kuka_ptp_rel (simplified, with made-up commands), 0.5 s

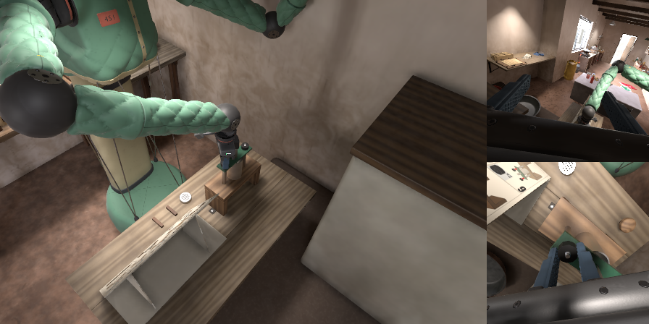R joints 100 27 -125 113 -94 59 -146, 656 -41 251, -1 0 -100, -76 65 0, 28. L joints 48 44 9 108 -70 79 -19, 702 409 855, 41 -91 -7, -91 -42 0, 110. Torso joints 873. Camera 1096 -593 1084, -35 54 -76, 79 60 6

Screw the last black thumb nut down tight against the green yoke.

R: PTP_REL {A1 -1.47, A2 0.48, A3 1.19, A4 -0.12, A5 -1.49, A6 1.18, A7 57.82}
R: GRIP(0.0)
L: PTP_REL {A1 -0.70, A2 -0.10, A3 0.32, A4 0.26, A5 -0.01, A6 -0.06, A7 -0.30}
SET_torso({t1 5.3})
